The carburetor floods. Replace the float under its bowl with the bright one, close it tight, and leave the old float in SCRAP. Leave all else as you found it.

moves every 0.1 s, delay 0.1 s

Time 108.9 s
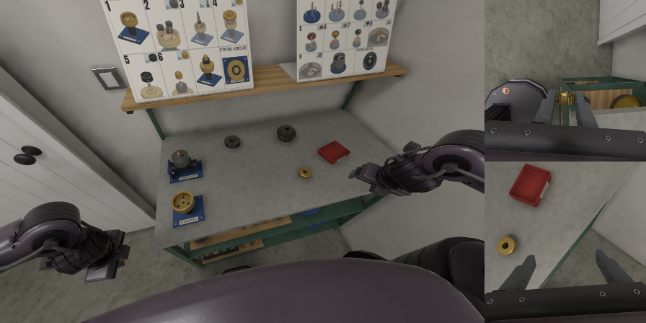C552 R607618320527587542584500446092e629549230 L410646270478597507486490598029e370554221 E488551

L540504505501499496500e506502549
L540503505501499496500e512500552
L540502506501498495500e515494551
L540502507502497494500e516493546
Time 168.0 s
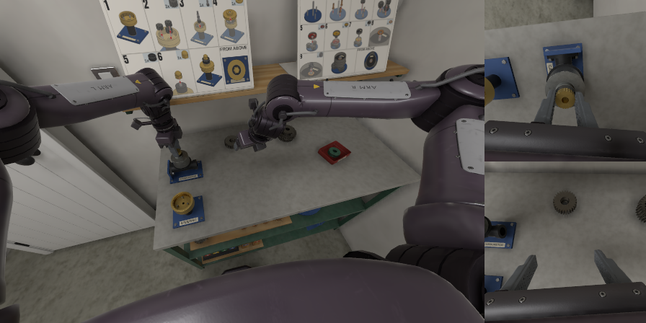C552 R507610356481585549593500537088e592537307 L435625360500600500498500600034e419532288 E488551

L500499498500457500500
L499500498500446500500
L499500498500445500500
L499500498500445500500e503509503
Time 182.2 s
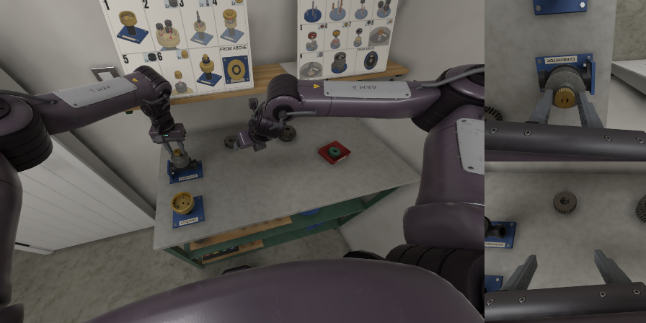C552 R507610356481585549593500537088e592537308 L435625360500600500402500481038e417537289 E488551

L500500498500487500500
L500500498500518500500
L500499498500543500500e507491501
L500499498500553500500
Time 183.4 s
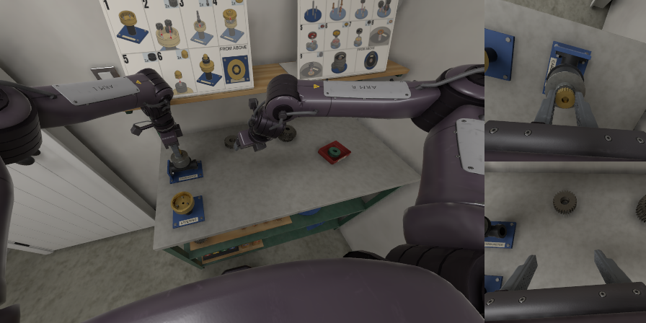C552 R507610356481585549593500537088e592537308 L435625360500600500469500595028e419532289 E488551

Le504504503
L500499497500483500500
L500499497500457500500
L500499498500446500500
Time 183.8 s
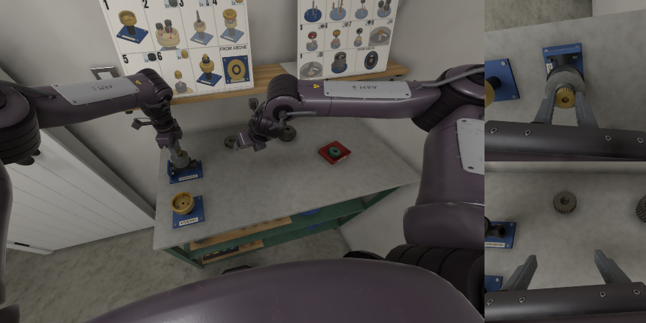C552 R507610356481585549593500537088e592537307 L435625359500600500489500599036e418532288 E488551

L500500498500445499500
L499500499500445500500e503509503
L499500498500445500500e505503503
L500499498500445500500e504502502
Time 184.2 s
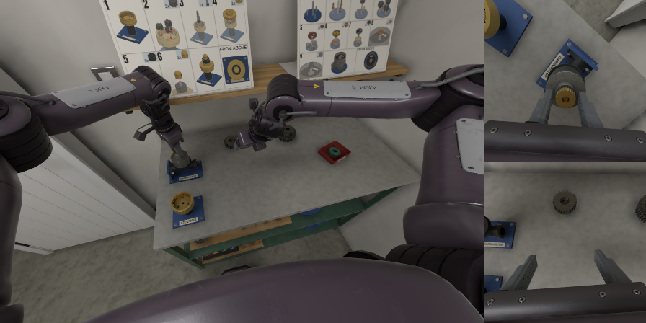C552 R507610356481585549593500537088e592537308 L435625360500600500420500559038e417537289 E488551

L500499498500444500500e504503502
L500500498500445500500e506502503
L500500498500448500478
L500499498500465500500
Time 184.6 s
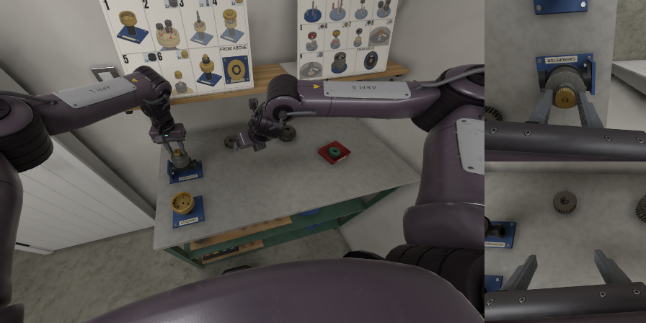C552 R507610356481585549593500537088e592537308 L435625360500600500402500480038e417537289 E488551

hold
L500499498500517500500
L500499498500542500500
L500499498500554500500e508490501
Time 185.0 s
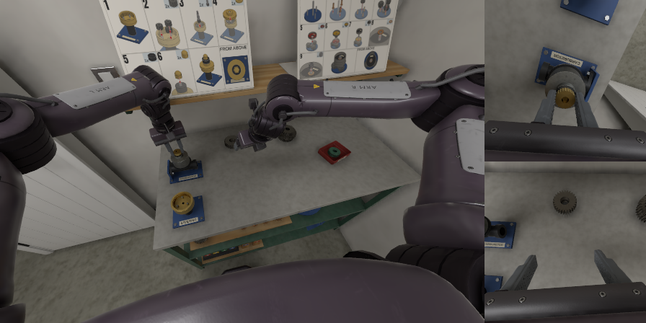C552 R507610356481585549593500537088e592537308 L435625360500600500408500461028e416538289 E488551

L500499498500556500500
L500499498500555500500
L500499498500555500500
L500499498500555500500e507498502
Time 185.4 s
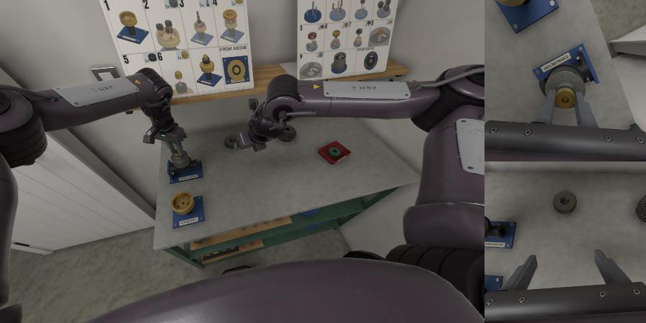C552 R507610356481585549593500537088e592537308 L435625360500600500409500541028e418534289 E488551

L500499498500555500500e505502502
L500499498500555500500e504502502
L500499497500552500510e504503503
L500499497500535500500
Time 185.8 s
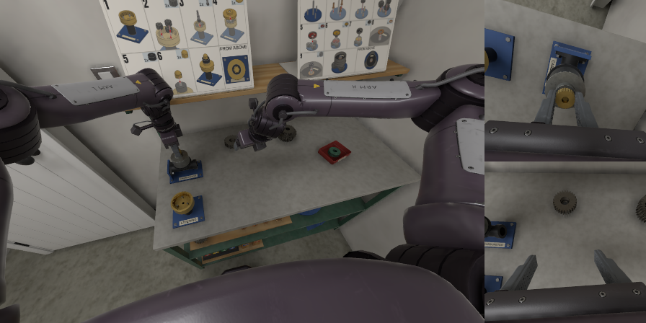C552 R507610356481585549593500537088e592537307 L435625360500600500479500598028e419532288 E488551

hold
L500499498500483500500
L500499498500457500500
L499500498500446500500
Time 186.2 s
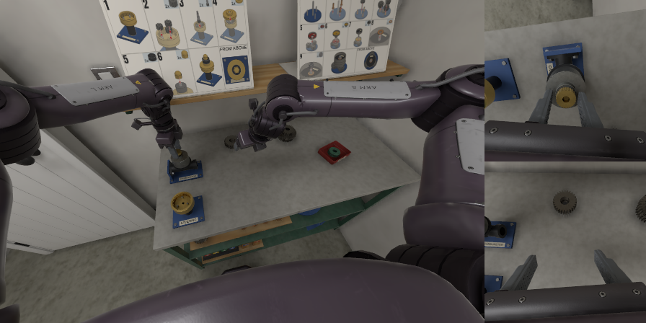C552 R507610356481585549593500537088e592537308 L435625360500600500489500599038e418533289 E488551

L499501498500445500500
L499500498500445499500e502509503
L500499498500445499500e503504502
L500498498500445500500e505503503
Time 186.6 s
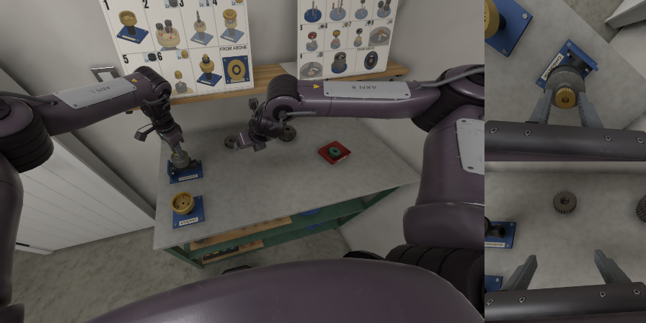C552 R507610356481585549593500537088e592537307 L435625360500600500419500559038e416537289 E488551

L500499498500445500500e506501503
L500500498500445500500
L500500498500448500478e505504503
L500500498500465500500
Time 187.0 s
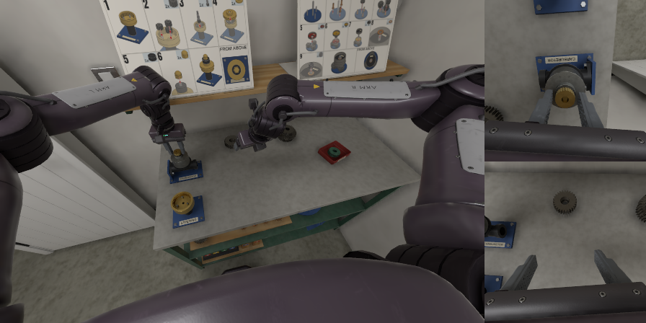C552 R507610356481585549593500537088e592537308 L435625360500600500402500480038e416538289 E488551

L500498498500484500500
L500499498500494500500
hold
hold
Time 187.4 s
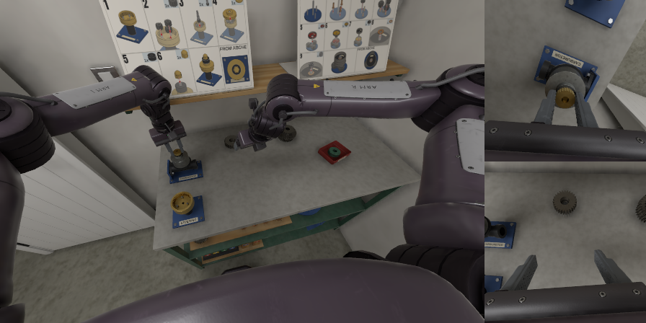C552 R507610356481585549593500537088e592537307 L435625360500600500415500448029e416538289 E488551

hold
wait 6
L500499498500523500500
L500499498500547500500e509491502
L500499498500555500500
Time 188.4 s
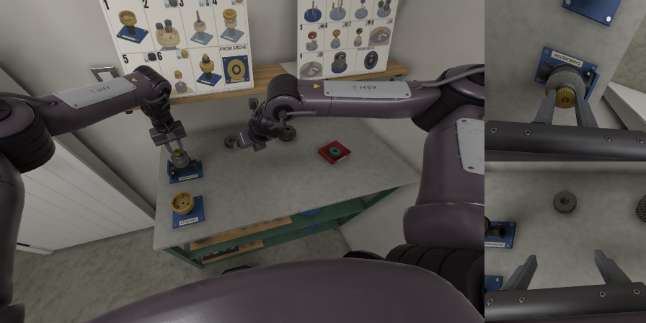C552 R507610356481585549593500537088e592537308 L435625360500600500408500460028e417538289 E488551

L500499498500555500500
L500499498500555500500
L500499498500555500500
L500499498500555500500e506502503
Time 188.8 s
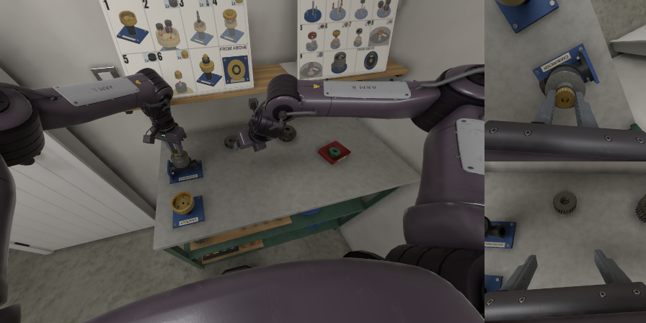C552 R507610356481585549593500537088e592537308 L435625360500600500409500541028e418533289 E488551

L500499498500555500500e503506503
L500499498500555500500e504505503
L500499498500552500510
L500499498500535500509e505503503
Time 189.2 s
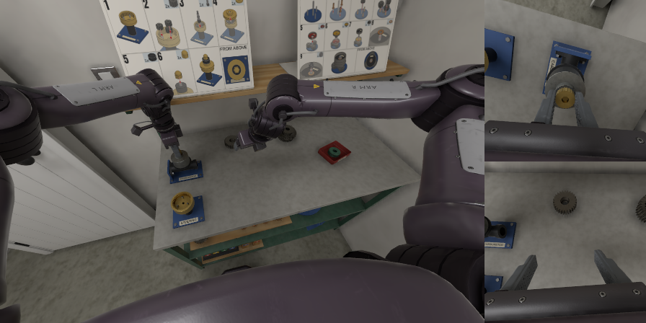C552 R507610356481585549593500537088e592537308 L435625360500600500470500595028e419532289 E488551

hold
L500499498500483500500
L500499498500457500500
L499500498500446500500
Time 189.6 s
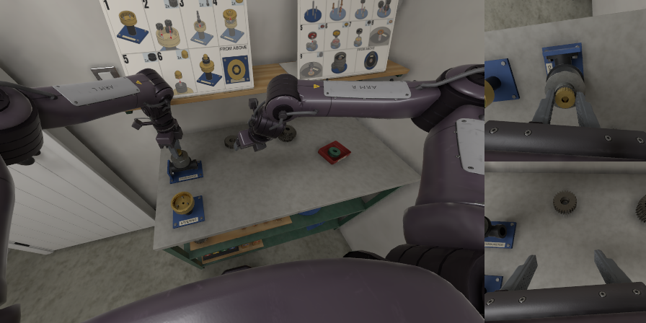C552 R507610356481585549593500537088e592537308 L435625360500600500480500598037e418534289 E488551

L499500498500445499500
L499500497500445499500e502508503
L499499497500445500500e505502503
L501498498500445500500e506501503
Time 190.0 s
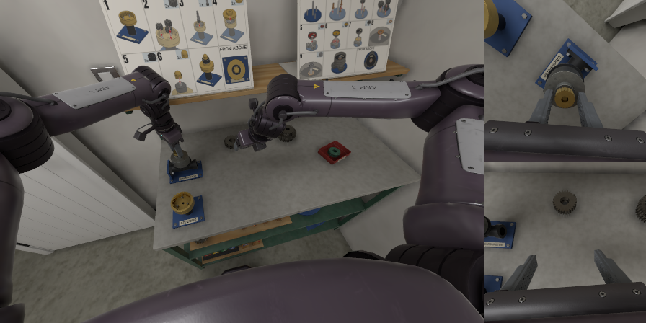C552 R507610356481585549593500537088e592537308 L435625360500600500419500559037e416538289 E488551

L501499498500445500500e506502503
L500500498500445500500
L500500498500448500479e503509503
L499500498500465500500
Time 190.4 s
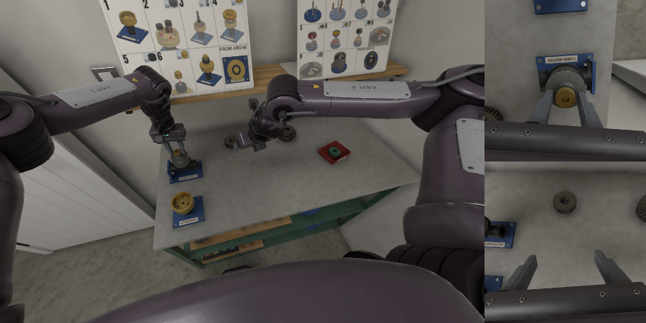C552 R507610356481585549593500537088e592537308 L435625360500600500402500480037e416538289 E488551

hold
L500499498500517500500
L500499498500543500500
L500499498500553500500e508491501
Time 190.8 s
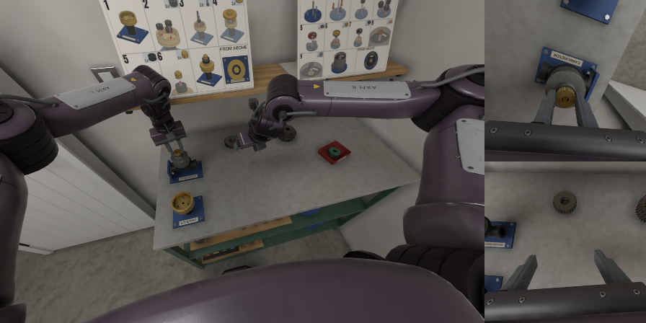C552 R507610356481585549593500537088e592537308 L435625360500600500408500461029e416539289 E488551

L500499498500555500500
L500499498500555500500
L500499498500555500500
L499499498500555500500
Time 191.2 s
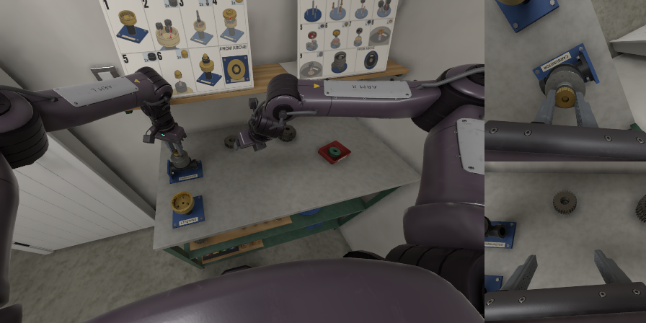C552 R507609356481585549593500537088e592537308 L435625360500600500409500541029e418534289 E488551

L499499498500556500500e506498502
L499499498500555500500e504503503
L499499498500551500510e504504503
L499499498500535500509
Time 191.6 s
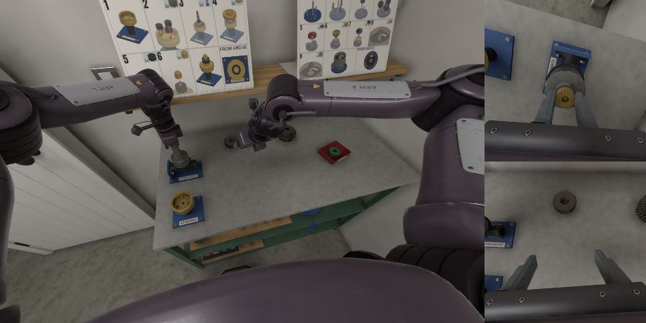C552 R507610356481585549593500537088e592537308 L435626360500600500479500598029e419532289 E488551

hold
L499499498500483500500
L500499498500457500500
L500500498500447500500
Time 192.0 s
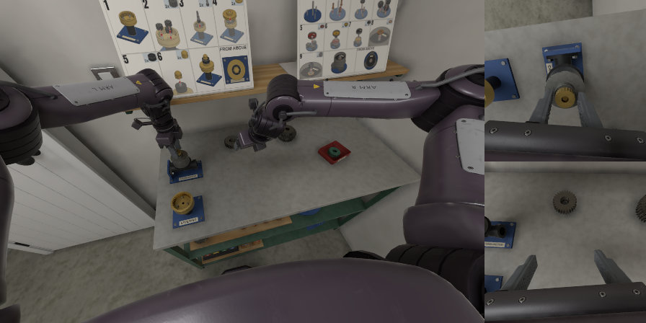C552 R507610356481585549593500537088e592537308 L435625360500600500489500599038e418533289 E488551

L500500498500445500500
L500500497500445500500e502510503
L500500497500445500500e503505502
L500499498500445500500e506502503
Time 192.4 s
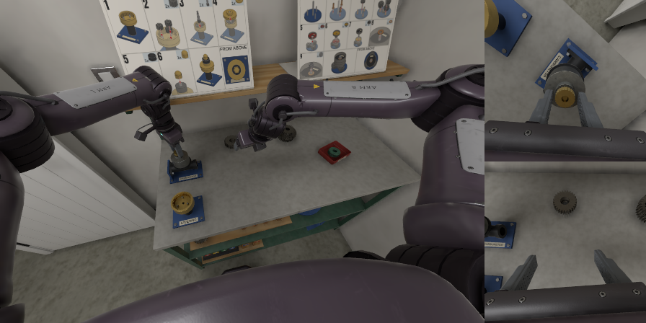C552 R507610356481585549593500537088e592537308 L435625360500600500420500559038e417538289 E488551

L500499498500445499500e506500503
L500499499500445500500
L499500498500448500479
L500500498500465500500
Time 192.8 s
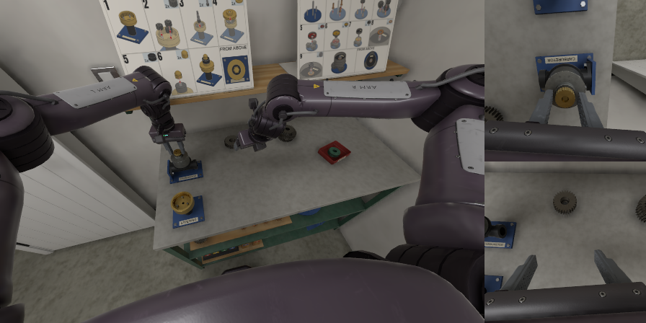C552 R507610356481585549593500537088e592537308 L435625360500600500402500480038e417538289 E488551

Le504500502
L501499498500517500500e508489501
L500499497500543500500
L500499497500554500500
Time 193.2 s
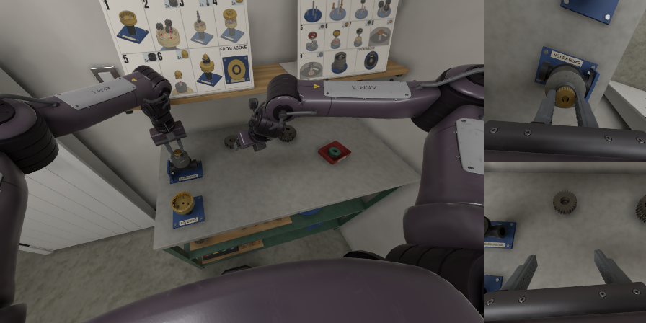C552 R507610356481585549593500537088e592537307 L435625360500600500408500461029e417538289 E488551

L500499497500555500500
L500499497500556500500
L500499497500556500500
L499499497500556500500e505500502
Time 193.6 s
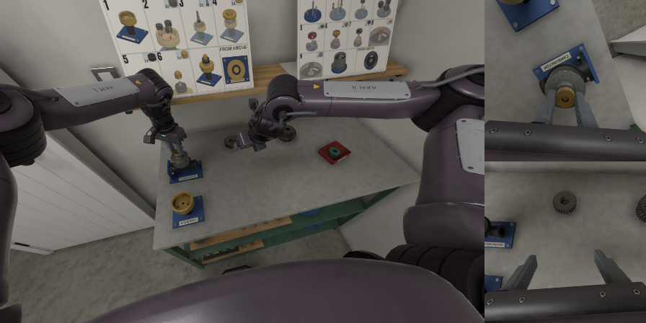C552 R507610356481585549593500537088e592537307 L435626360500600500414500550029e419532289 E488551

L499499497500555500500e504505503
L499499497500554500500e504505503
L499499498500552500510
L499499498500535500509e506502503
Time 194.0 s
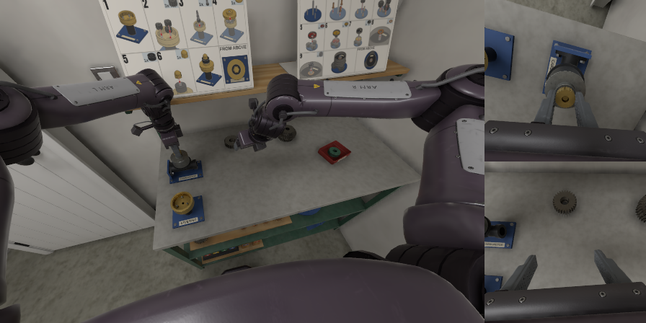C552 R507610356481585549593500537088e592537307 L435625360500600500469500595029e419532288 E488551

hold
L499499498500485500500
L499499498500463500500
L500499498500453500500
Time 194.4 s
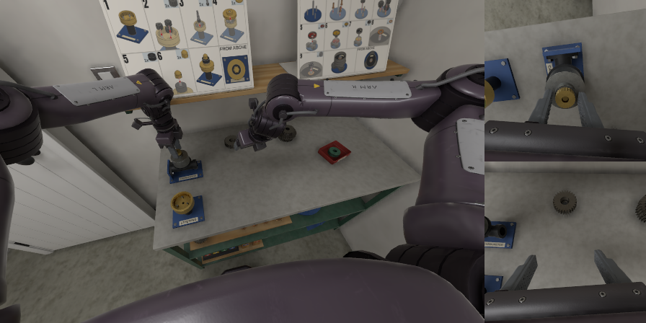C552 R507609356481585549593500537088e592537308 L435625360500600500482500598038e418534289 E488551

L500500498500451500500
L500500498500451500500
L500500498500454500478e505504503
L500499498500469500500
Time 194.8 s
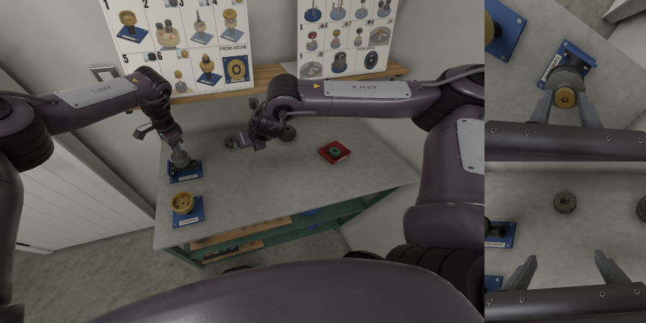C552 R507610356481585549593500537088e592537308 L435625360500600500426500568038e417538289 E488551

L500499498500485500500
L500499498500494500500
hold
hold
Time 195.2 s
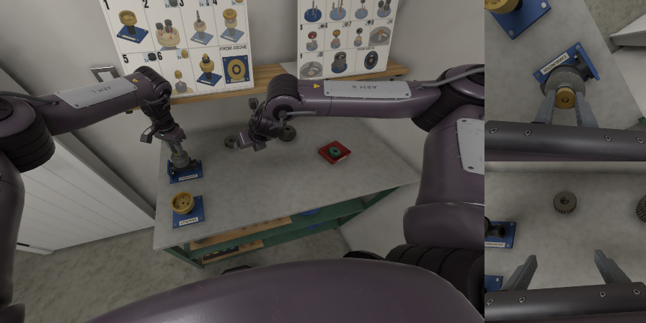C552 R507610356481585549593500537088e592537308 L435625360500600500409500542029e417538289 E488551

L500499498500521500500
L500499498500541500500
L500499498500548500500e509489501
L500499498500549500500
